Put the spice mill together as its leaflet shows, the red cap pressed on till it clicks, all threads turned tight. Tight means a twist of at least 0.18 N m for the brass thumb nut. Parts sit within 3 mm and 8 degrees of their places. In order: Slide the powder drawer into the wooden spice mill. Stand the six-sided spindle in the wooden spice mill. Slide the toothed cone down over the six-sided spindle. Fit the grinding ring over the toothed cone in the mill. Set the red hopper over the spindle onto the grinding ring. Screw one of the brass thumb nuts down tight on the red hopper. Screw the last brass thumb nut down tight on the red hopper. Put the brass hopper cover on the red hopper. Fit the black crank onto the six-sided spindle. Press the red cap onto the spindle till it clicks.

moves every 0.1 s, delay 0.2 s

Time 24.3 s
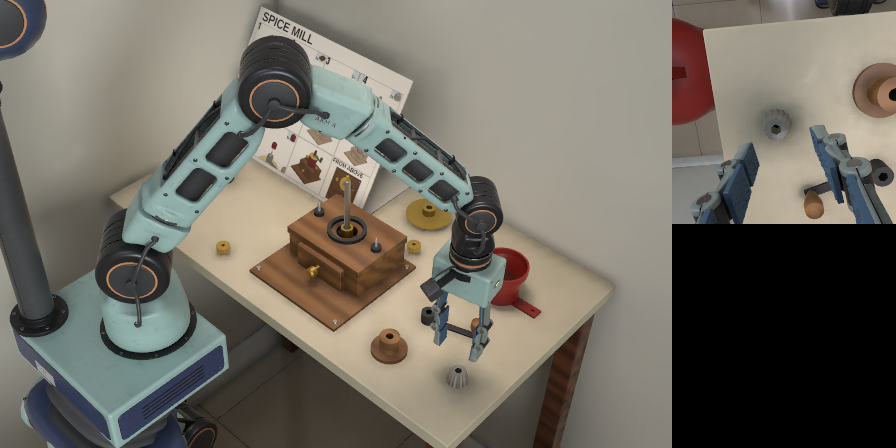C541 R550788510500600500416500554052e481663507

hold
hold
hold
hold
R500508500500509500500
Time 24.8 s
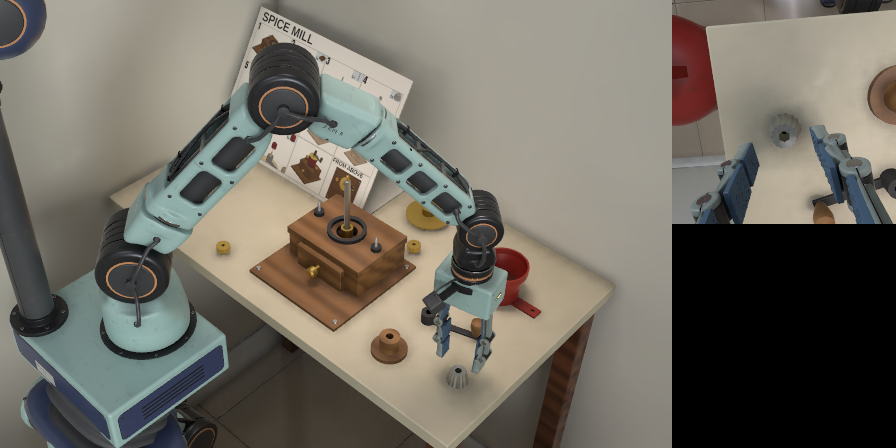C541 R550791510500600500416500554052e482664507

R500515500500518500500
R500520500500515500500
R500521499500508500500
R500518500
R500512500500500500460
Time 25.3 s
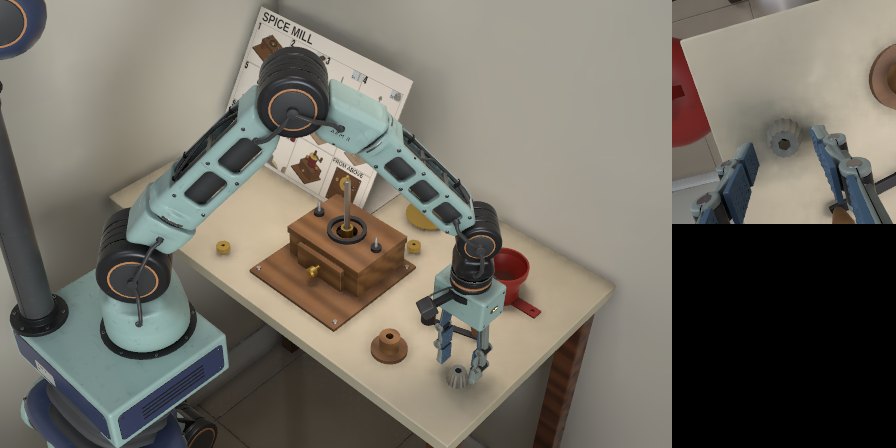C541 R550799509500600500428500569052e486668509

R500506500500500500460
R500502500500500500460
R500500500500500500460
R500499500500500500467
hold
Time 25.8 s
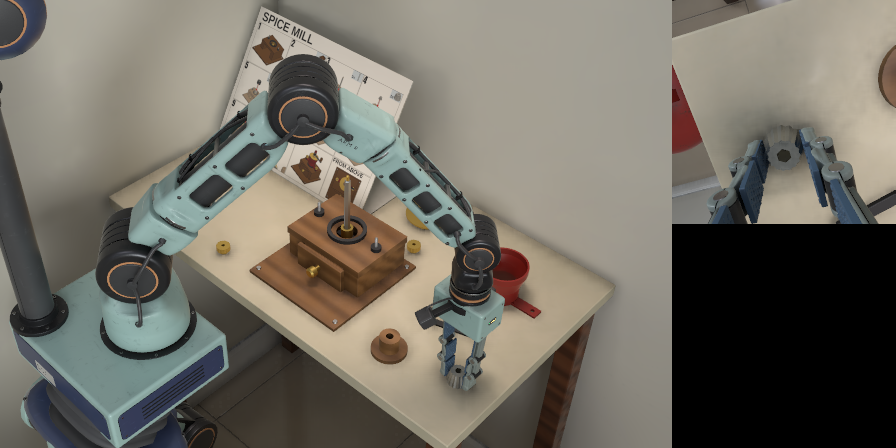C541 R550802509500600500428500569033e488670509

hold
R500500500
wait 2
R499490500
R498479503
R493469512
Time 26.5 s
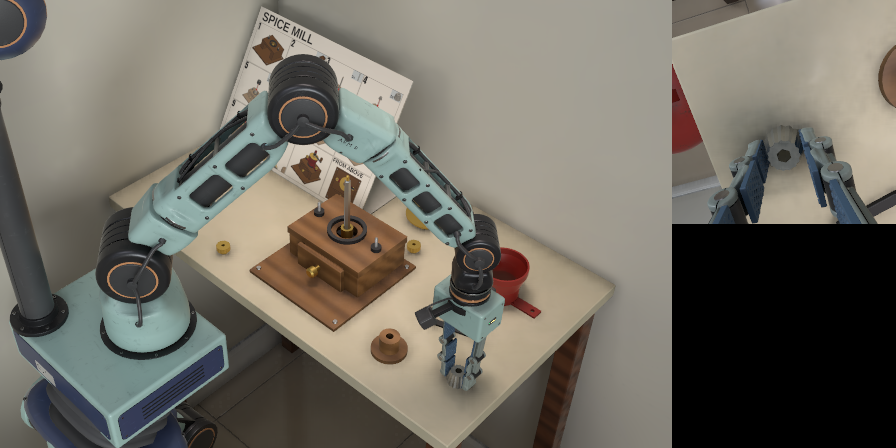C541 R550802509499600500428500569032e487669509

R486466522500500500500
R480466532
R476469537
R475472539
R476472538
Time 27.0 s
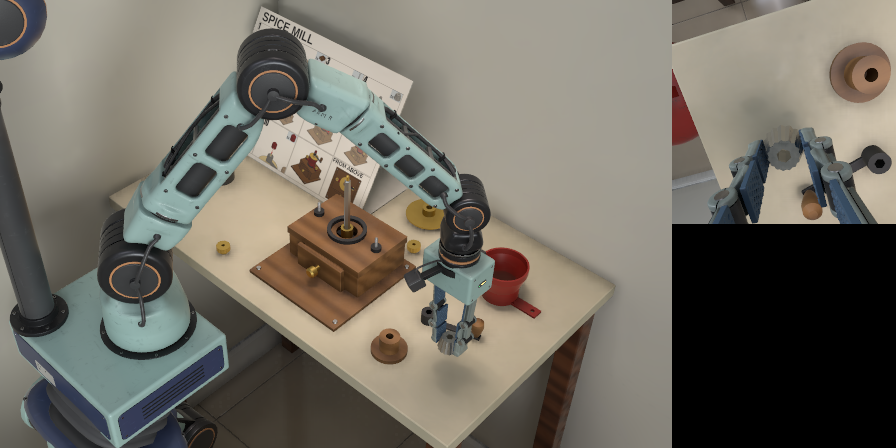C541 R543785520501600500428501569032e473658514

R476472539501499501500
R476472539
R476472538
R475471538
R475472539
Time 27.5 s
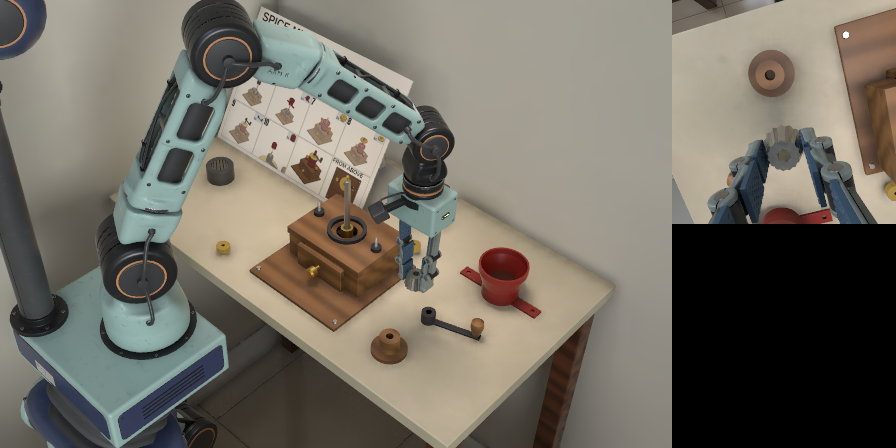C541 R529770541500600500427500569032e458651517

R476472539
R476472539500499500500
R476472539
R476472539
R476473538
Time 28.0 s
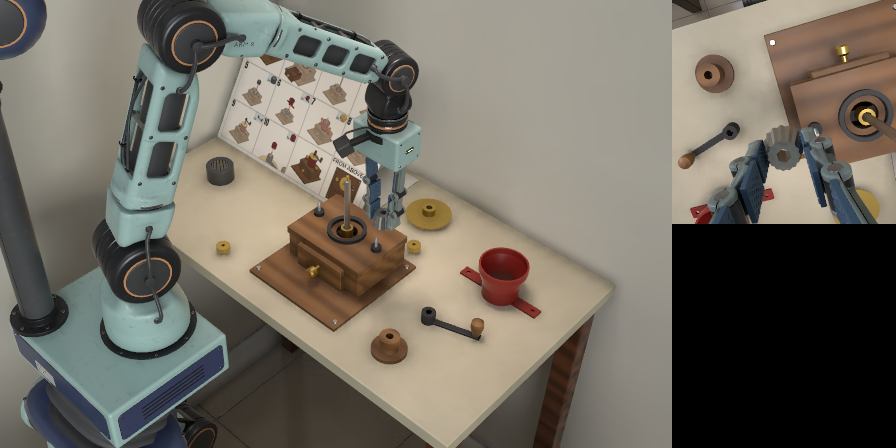C541 R516755562501600500427501568032e447648518

R477480536
R480491532
R488505520
R495514508
R500511500
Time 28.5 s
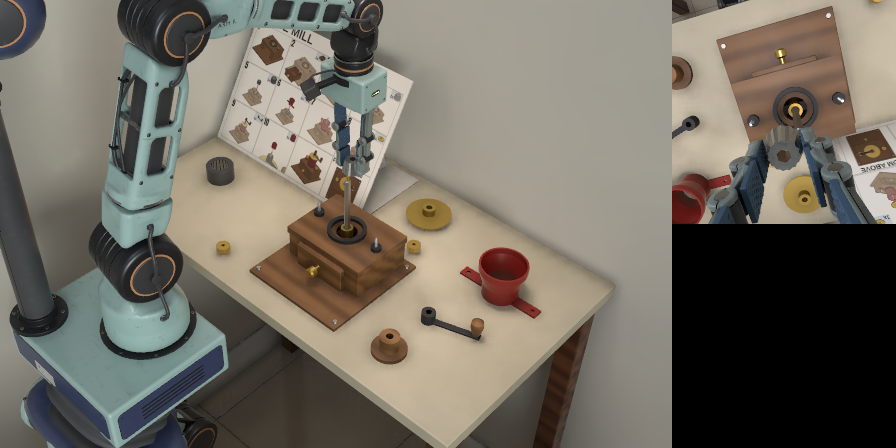C541 R504745581501600499427501568032e445648521

hold
R500500499
hold
hold
R500503500
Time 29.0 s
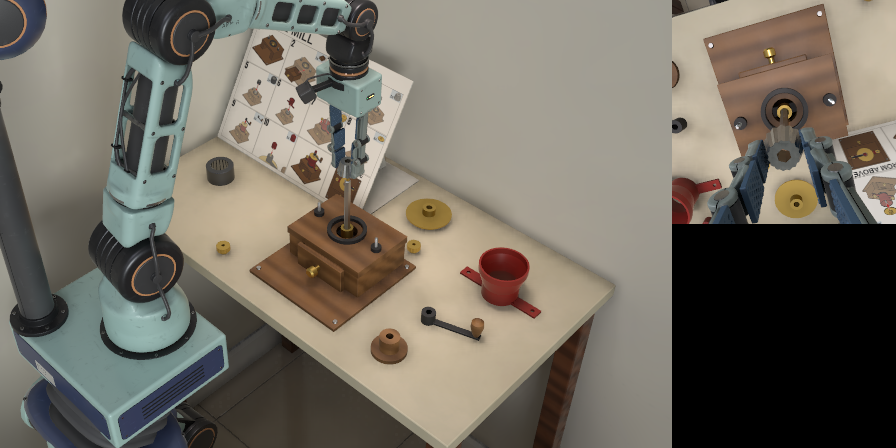C541 R503749581500600500427500568032e446648522

R500506500500499500500
R500508500
R500508500
R500509500
R500509500
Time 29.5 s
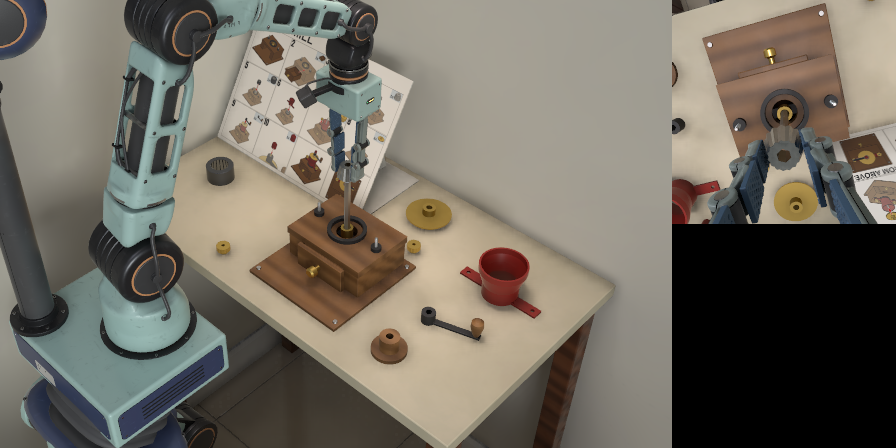C541 R503751581500600500426500568032e446649522

R500508500
R500507500
hold
R500501500
hold
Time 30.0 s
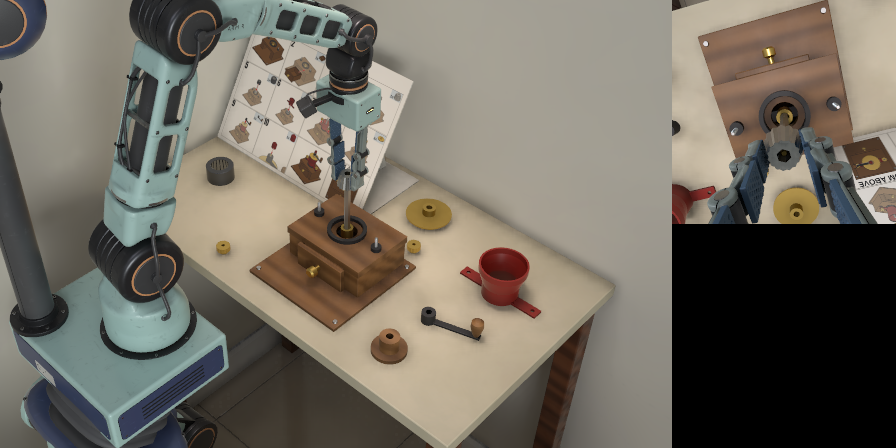C541 R503756581500600500426500568032e448649523

hold
R500508500
R500518500
R500527500
R500531500
R501533500500500500500
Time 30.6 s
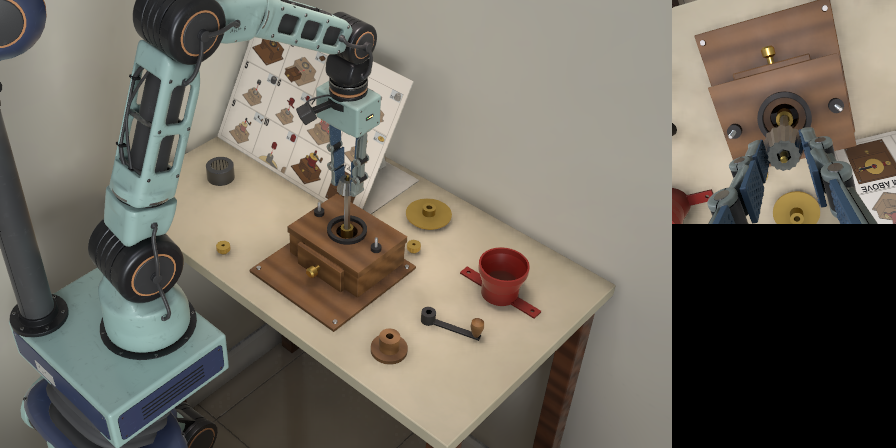C541 R503761581500600500426500568032e450650525

R501532500
R500527500
R499521500500500500500
R500514500
R500509500
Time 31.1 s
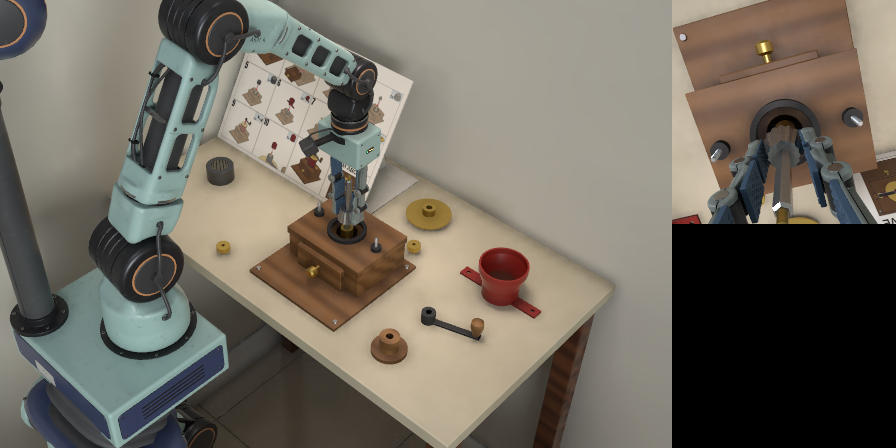C541 R503778581500600500426500568032e456654531

R500504500
R500502500
hold
hold
R500502500500500500517
hold
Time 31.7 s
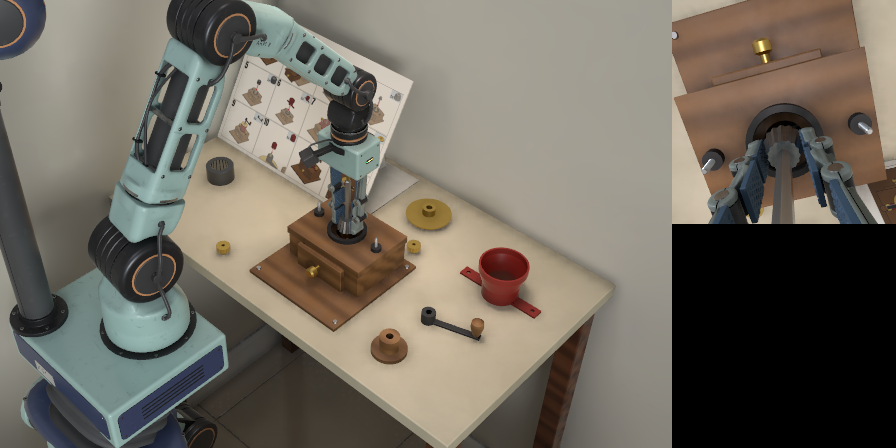C541 R503781581500600500426500568032e458655532

hold
hold
hold
hold
hold
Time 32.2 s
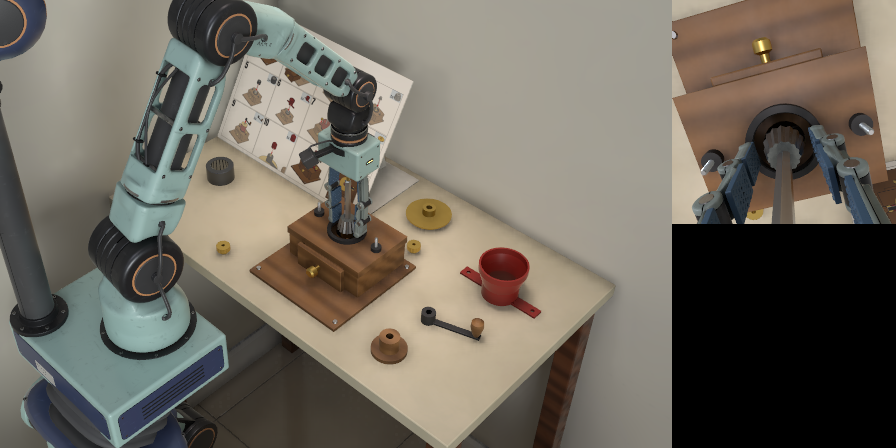C541 R503781581500600500426500568050e458655532

hold
R500490500
R500479500
R500465500
R500456501
R500450501
R498450501
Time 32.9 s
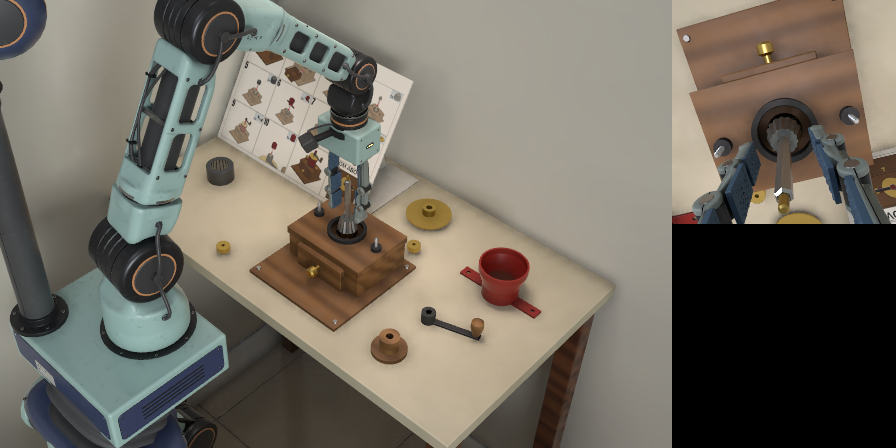C541 R503767581500600500426500568050e452651527

R491454508
R481463518499500501524
R472482528
R465499534500500500500
R462508537
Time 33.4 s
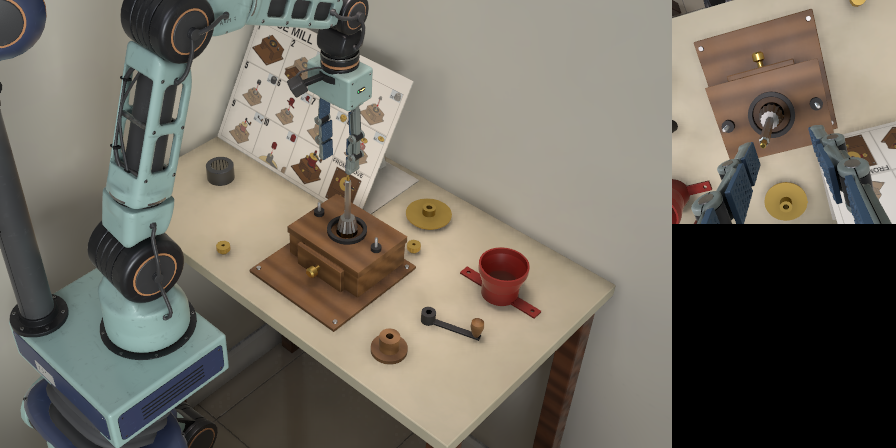C541 R496747588500600499426500568058e444649523

R462509537
R462508537
R462508536
R462508537
R463509537
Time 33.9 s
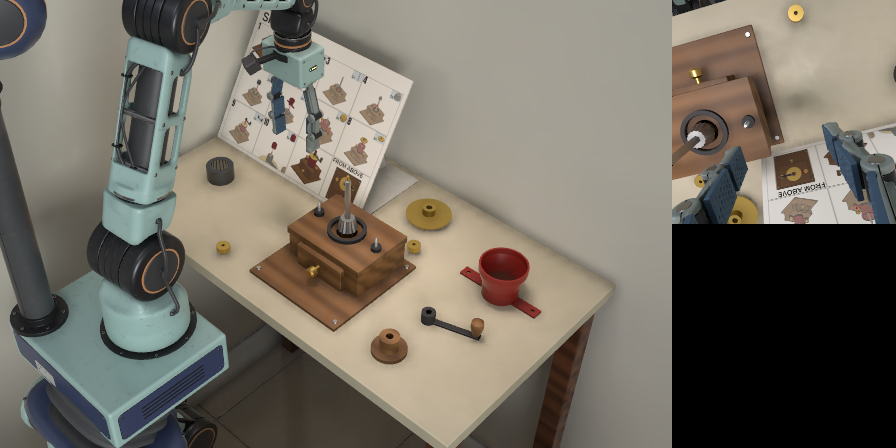C541 R475751608500600499426501568074e444651532

R463508536
R462508536501500500500
R462511536
R464516535
R467523533
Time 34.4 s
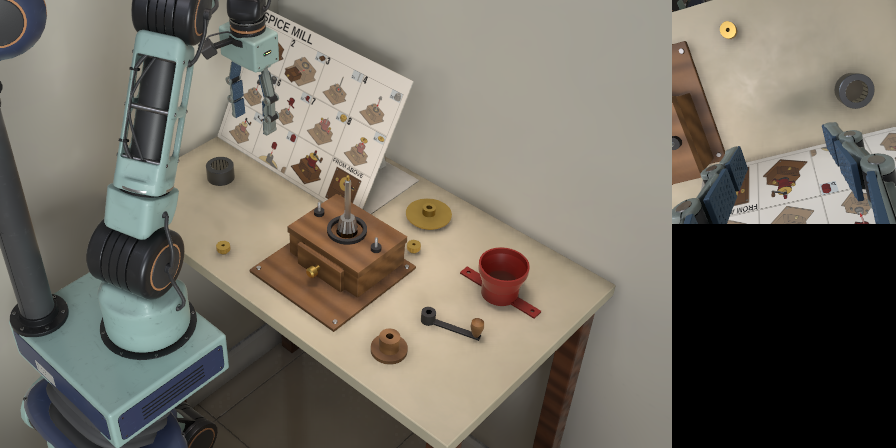C541 R454756627500600499426501568074e443656546

R469530530
R475537525501500500500
R480542519
R487545512
R493544508
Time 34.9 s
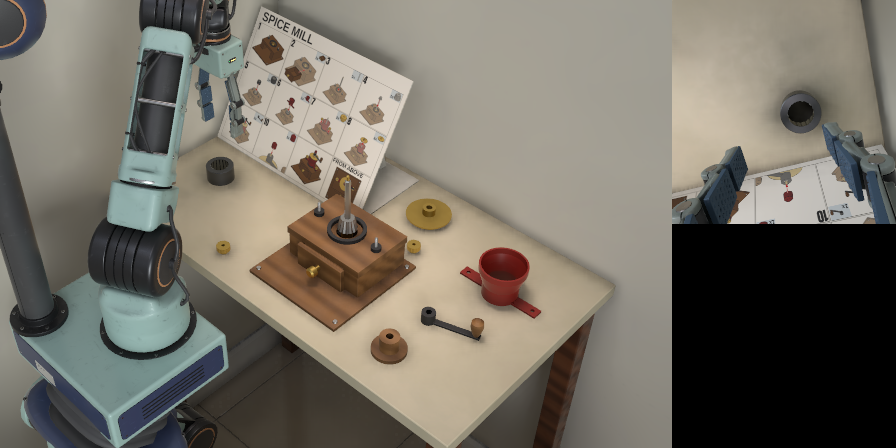C541 R439773642500600499426501568074e440667562

R497535504
R499523501
R500510499
hold
hold
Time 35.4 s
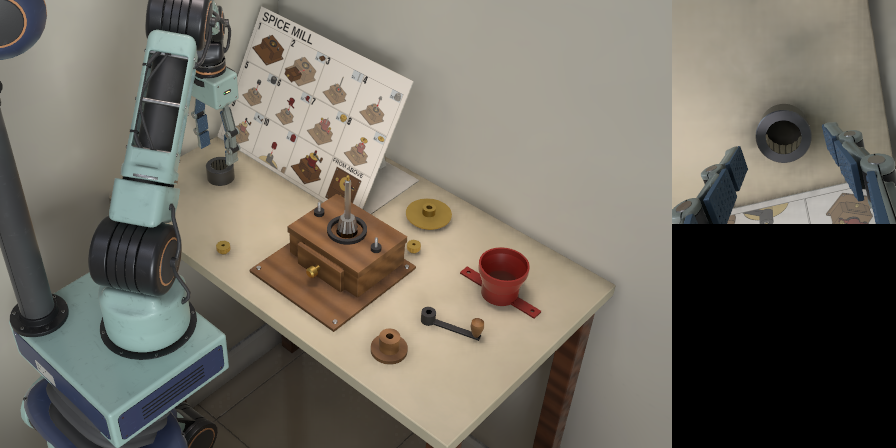C541 R436789644500600500426500568074e440673569

hold
hold
R501507500
R501515500
R500521501e504509508
R500521500e504510508
